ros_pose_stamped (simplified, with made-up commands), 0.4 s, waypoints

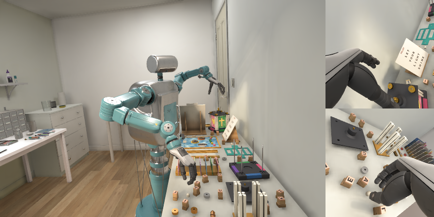R 444 -497 72, -2 1 -100, 89 -45 -2, 22, tips 15 28 125, 21 65 125, 4 65 125. L 360 400 333, 0 0 -100, -99 17 0, 96, tips 15 12 123, 21 -106 124, 4 -106 125. Base. Camera 738 -1182 507, -48 86 -17, 88 48 -8
right_pose: {position: {x: 0.4443, y: -0.4965, z: 0.0724}, orientation: {x: -0.853, y: -0.522, z: 0.005, w: 0.008}}
right_gripper: {position: 0.0217}
right_thumb: {thumb_x: 0.0150, thumb_y: 0.0285, thumb_z: 0.1245}
right_index: {index_x: 0.0211, index_y: 0.0651, index_z: 0.1250}
right_middle: {middle_x: 0.0039, middle_y: 0.0653, middle_z: 0.1255}
left_pose: {position: {x: 0.3596, y: 0.4002, z: 0.3334}, orientation: {x: 0.644, y: -0.765, z: 0.000, w: 0.001}}
left_gripper: {position: 0.0960}
left_thumb: {thumb_x: 0.0152, thumb_y: 0.0120, thumb_z: 0.1231}
left_index: {index_x: 0.0212, index_y: -0.1057, index_z: 0.1242}
left_middle: {middle_x: 0.0041, middle_y: -0.1062, middle_z: 0.1253}
base: {forward: 0.0000, left: 0.0000, turn_left: 0.000}

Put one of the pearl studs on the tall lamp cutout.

right_pose: {position: {x: 0.4462, y: -0.5113, z: 0.0626}, orientation: {x: -0.857, y: -0.515, z: 0.004, w: 0.008}}
right_gripper: {position: 0.0219}
right_thumb: {thumb_x: 0.0151, thumb_y: 0.0282, thumb_z: 0.1245}
right_index: {index_x: 0.0210, index_y: 0.0651, index_z: 0.1250}
right_middle: {middle_x: 0.0039, middle_y: 0.0650, middle_z: 0.1255}
left_pose: {position: {x: 0.3596, y: 0.4003, z: 0.3336}, orientation: {x: 0.644, y: -0.765, z: 0.000, w: 0.001}}
